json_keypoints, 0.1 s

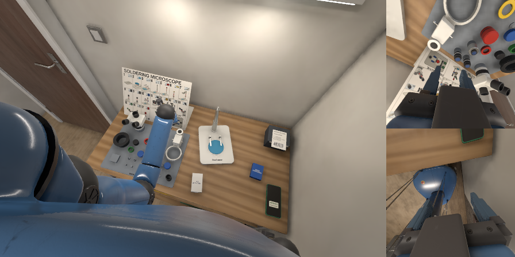R 136 -222 148, 5 0 -100, 0 -100 0, 94. L 531 299 160, 31 21 -93, -53 85 2, 48. Base. Camera 95 21 942, 49 15 -86, 30 -95 0
{"right": {"points": [130.0, -221.9, 267.4, 136.0, -164.8, 147.6, 136.2, -278.8, 147.5]}, "left": {"points": [494.0, 273.1, 271.1, 512.6, 327.4, 160.4, 548.5, 270.2, 159.0]}, "base": [0.0, 0.0, 0.000]}

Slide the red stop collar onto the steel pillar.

{"right": {"points": [130.1, -222.0, 267.3, 136.1, -165.0, 147.5, 136.3, -279.0, 147.5]}, "left": {"points": [465.2, 306.7, 244.7, 488.7, 366.9, 137.9, 527.8, 310.0, 136.7]}, "base": [0.1, -0.1, 0.000]}
